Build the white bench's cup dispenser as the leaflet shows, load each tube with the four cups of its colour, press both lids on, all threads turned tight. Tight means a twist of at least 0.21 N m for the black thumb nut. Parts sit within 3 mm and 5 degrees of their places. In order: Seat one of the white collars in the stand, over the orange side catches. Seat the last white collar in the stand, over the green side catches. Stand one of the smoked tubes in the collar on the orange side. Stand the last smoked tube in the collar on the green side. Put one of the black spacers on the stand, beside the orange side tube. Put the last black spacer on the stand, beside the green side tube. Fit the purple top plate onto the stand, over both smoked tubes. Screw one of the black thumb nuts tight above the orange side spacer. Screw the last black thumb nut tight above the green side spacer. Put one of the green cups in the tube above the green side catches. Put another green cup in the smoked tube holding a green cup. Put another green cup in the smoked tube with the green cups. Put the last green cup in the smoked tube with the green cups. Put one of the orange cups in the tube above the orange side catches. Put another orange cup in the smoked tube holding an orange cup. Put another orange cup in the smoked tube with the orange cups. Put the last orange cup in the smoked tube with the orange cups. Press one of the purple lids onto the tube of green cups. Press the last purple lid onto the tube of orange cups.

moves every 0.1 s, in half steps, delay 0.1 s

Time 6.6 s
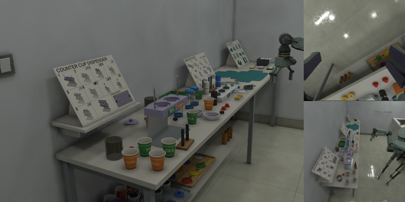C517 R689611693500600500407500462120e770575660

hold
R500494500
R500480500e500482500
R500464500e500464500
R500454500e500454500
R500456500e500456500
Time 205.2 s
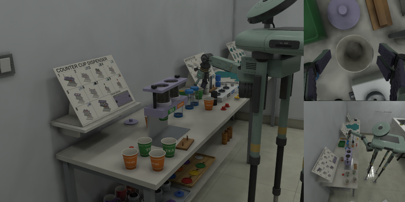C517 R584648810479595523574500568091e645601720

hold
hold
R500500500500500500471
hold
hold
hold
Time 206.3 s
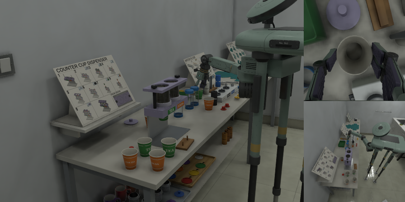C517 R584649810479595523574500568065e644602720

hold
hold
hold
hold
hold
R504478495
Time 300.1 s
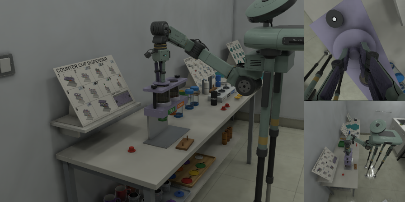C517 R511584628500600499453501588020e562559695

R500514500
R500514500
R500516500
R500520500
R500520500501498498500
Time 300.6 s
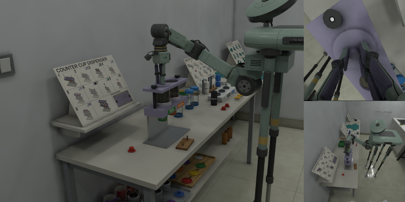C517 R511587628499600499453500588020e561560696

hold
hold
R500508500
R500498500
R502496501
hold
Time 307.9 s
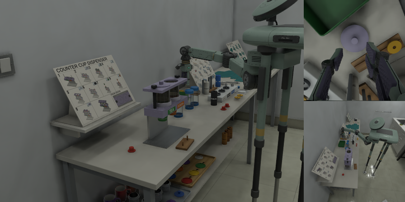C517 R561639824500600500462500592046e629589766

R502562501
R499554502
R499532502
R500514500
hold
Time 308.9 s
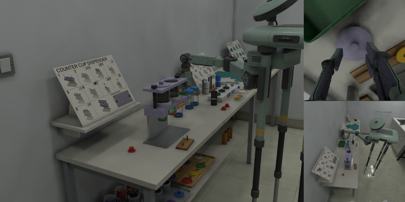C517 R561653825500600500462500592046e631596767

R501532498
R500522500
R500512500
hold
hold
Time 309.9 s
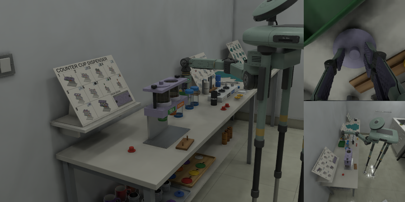C517 R561661824500600501462499592035e632600767

hold
hold
hold
hold
hold
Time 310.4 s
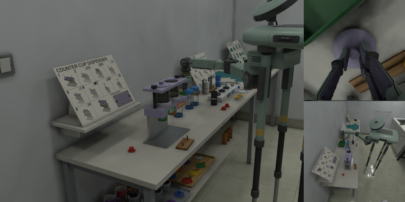C517 R561661824500600501462499592020e632600767

R502478501
R504454502
R510428502
R511416494498498499500
R497418464
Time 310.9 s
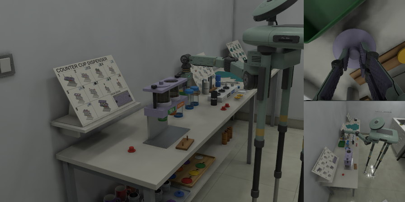C517 R562655825500600501461499592020e632595767

R480428433500496500500
R471442414500494500500
R467446406
R464452405498496499500
R463456407498496499500
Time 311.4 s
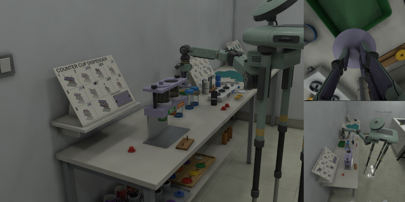C517 R558634808500600501458499591020e638585766

R461458406498496499500
R460456403498496499500
R462460404497496501500
R462460404497494501500
R462462404
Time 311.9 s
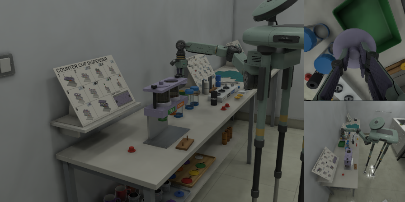C517 R549624785500600501455499589020e635578764

R460462403500496500500
R460462403500496500500
R460460403498494499500
R462460404498494499500
R461462401
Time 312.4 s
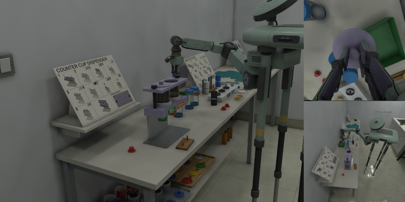C517 R538612757500600501451499587020e626572761

R462462404500496500500
R461462406500496500500
R461462406499496502500
R461460401499496502500
R461460401500494500500
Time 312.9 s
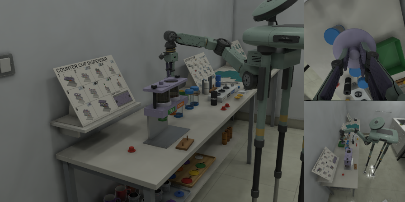C517 R529603734500600501448499585020e612565753

R462462404500494500500
R464464405
R465462401499496502500
R467464402500494500500
R469464403
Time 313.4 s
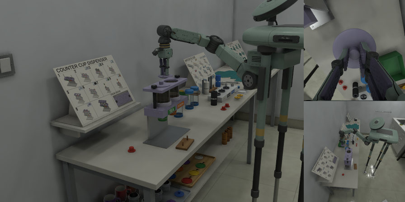C517 R518592706500600501444499583020e597558740

R471466402500496500500
R474464396499496502500
R478468396499496502500
R486472397499496502500
R502478395499496502500
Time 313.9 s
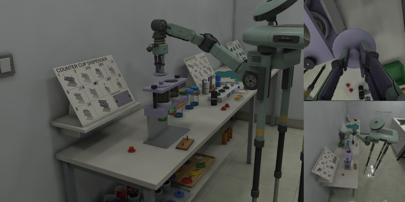C517 R511584682500600501441499581020e583553722

R521486396500496500500
R547500411e485510485
R564510429e492516508
R559516451e500510515
R544514466498498499500
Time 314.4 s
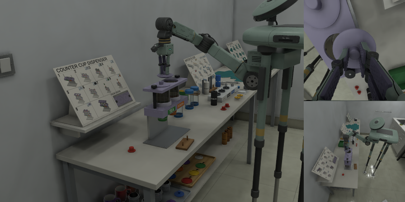C517 R519581654499600501439498579020e578553713

R523508481
hold
hold
hold
R498510504
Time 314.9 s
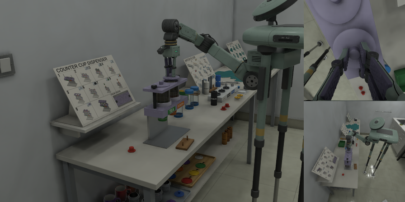C517 R525583650499600501438499579020e579553715

R498518504
R498520504
R499516502
R500514500
R500514500
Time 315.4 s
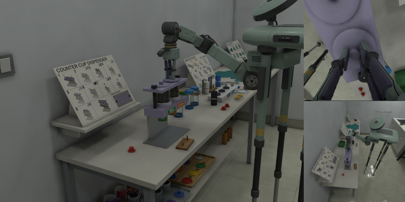C517 R524586650499600501438499579020e578555716

R500516500
R500520500
hold
hold
R501506503
R502496501
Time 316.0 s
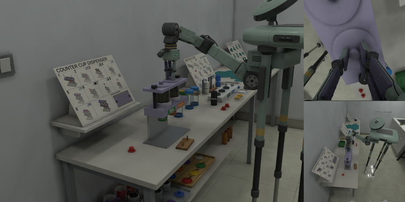C517 R524587650499600500438499579020e578555717

R502494501
hold
hold
R502498501500500500500
hold
hold
hold
R500500500
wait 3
R500500500500500500516
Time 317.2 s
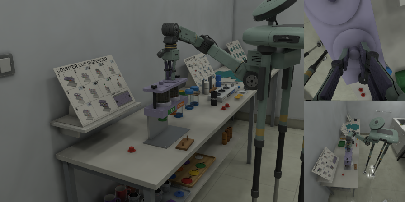C517 R524587650499600500438499579020e578555717

hold
hold
hold
hold
hold
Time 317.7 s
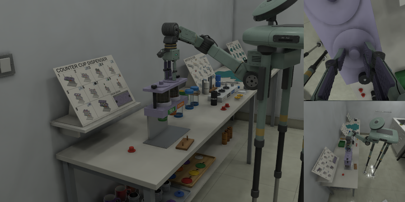C517 R524587650499600500438499579036e578555717

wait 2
R502476501
R500450500499500502500
R499434497491500511500e504496502
R499430497483500521540e510506524
R497428501478500528540e522500535
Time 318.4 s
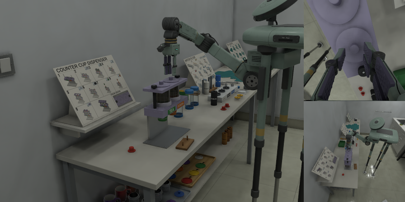C517 R524580650498600499438499579036e579553716

R498426499477500529540e529492534
R499430497479500524540e524490525
R498440499484500517540e510500513
R497464501492500510500e500504504
Re497504501
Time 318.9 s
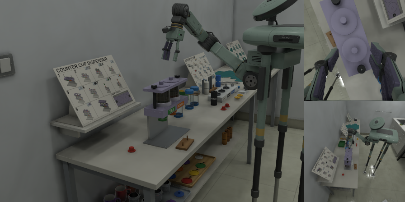C517 R524560650474595480439500579067e584552722

hold
hold
hold
hold
hold
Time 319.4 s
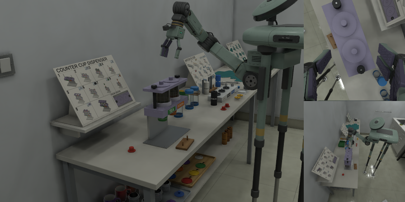C517 R524559650473594479438500579090e584553723

hold
hold
hold
hold
hold
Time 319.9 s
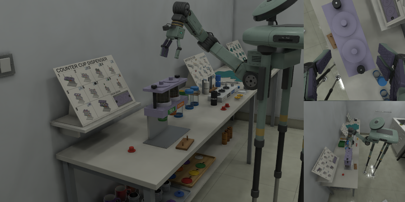C517 R524559650473594479438500579090e584553723

done
